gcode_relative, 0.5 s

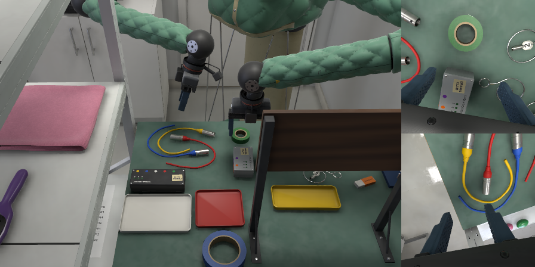R 565 213 108, 33 -6 -94, 63 75 18, 50. L 484 439 85, 0 0 -100, -72 69 0, 96. Camera 1157 1017 924, -46 -55 -69, -76 65 -1

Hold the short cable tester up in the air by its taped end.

T1 G91 G1 X-0.4 Y-0.1 Z-3.2 A0.3 B-0.1 C0.0 S50.4
T2 G91 G1 X-0.4 Y-0.3 Z-3.6
